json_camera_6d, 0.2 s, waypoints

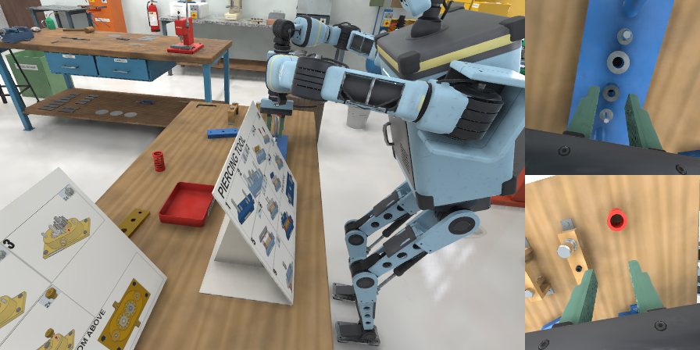R 72 -405 1263, -5 83 56, 99 11 -7, 37. L 44 -151 1057, -7 92 38, -99 -10 7, 31. Base. Camera 1380, 5 -83 -56
{"right": {"position": [0.072, -0.405, 1.263], "rotation": [0.122, -0.549, 0.827, 0.991, 0.112, -0.072], "gripper": 0.037}, "left": {"position": [0.044, -0.151, 1.057], "rotation": [-0.105, 0.370, -0.923, -0.992, -0.100, 0.073], "gripper": 0.031}, "base": [0.000, 0.000, 0.000]}

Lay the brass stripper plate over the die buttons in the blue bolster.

{"right": {"position": [0.072, -0.405, 1.263], "rotation": [0.121, -0.549, 0.827, 0.991, 0.112, -0.071], "gripper": 0.037}, "left": {"position": [0.046, -0.180, 1.038], "rotation": [-0.105, 0.370, -0.923, -0.992, -0.102, 0.072], "gripper": 0.070}, "base": [0.000, 0.000, 0.000]}
